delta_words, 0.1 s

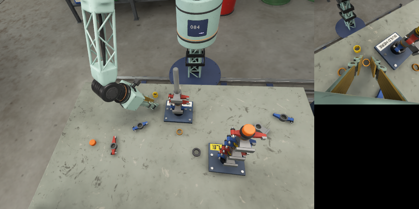R -141 803 516, 40 87 30, 60 0 -80, 31. Camera 837, -12 84 53, 99 14 0

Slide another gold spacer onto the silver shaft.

R up 29 tipaway 0 close 31
